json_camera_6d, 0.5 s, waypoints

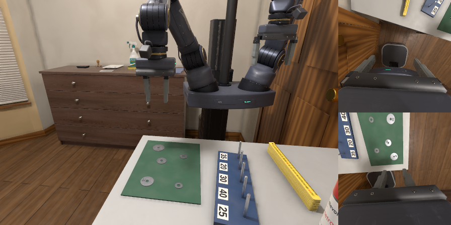R -38 -45 573, 1 93 38, -99 -4 12, 44. L 367 -183 662, 1 93 37, -100 2 -3, 110. Camera 1149, 0 -93 -37
{"right": {"position": [-0.038, -0.045, 0.573], "rotation": [-0.130, 0.374, -0.918, -0.992, -0.044, 0.122], "gripper": 0.044}, "left": {"position": [0.367, -0.183, 0.662], "rotation": [0.035, 0.371, -0.928, -0.999, 0.018, -0.031], "gripper": 0.110}}

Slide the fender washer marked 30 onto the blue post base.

{"right": {"position": [-0.024, 0.086, 0.540], "rotation": [-0.269, 0.361, -0.893, -0.963, -0.094, 0.253], "gripper": 0.044}, "left": {"position": [0.367, -0.183, 0.663], "rotation": [0.035, 0.371, -0.928, -0.999, 0.018, -0.031], "gripper": 0.110}}
